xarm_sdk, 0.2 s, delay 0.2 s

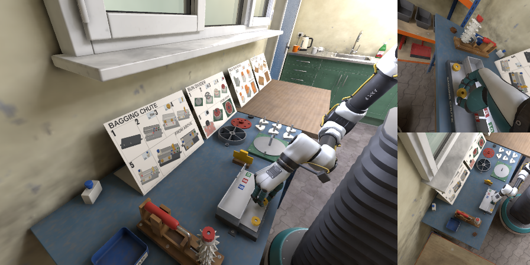R 347 -331 52, 0 1 -100, 93 -37 0, 19, tips 16 31 124, 24 65 125, 6 66 125, -10 43 56, -22 42 51. Base. Camera 798 -217 586, -59 -59 -55, -73 69 4
arm.set_servo_cartesian([346.8, -331.1, 51.9, -179.9, -0.7, 68.2])
arm.set_gripper_position(172)
arm.move_thumb(15.8, 31.1, 123.9)
arm.move_index(24.4, 65.2, 125.0)
arm.move_middle(6.3, 65.9, 124.9)
arm.move_ring(-10.4, 42.6, 55.7)
arm.move_little(-21.9, 41.8, 50.9)
base.move(0.0, 0.0, 0.0)

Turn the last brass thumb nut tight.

arm.set_servo_cartesian([347.1, -333.8, 52.1, -179.9, 0.0, 86.4])
arm.set_gripper_position(241)
arm.move_thumb(15.3, 26.2, 124.2)
arm.move_index(24.7, 69.9, 125.4)
arm.move_middle(6.3, 70.3, 125.3)
arm.move_ring(-10.6, 42.5, 55.8)
arm.move_little(-21.2, 41.0, 51.3)
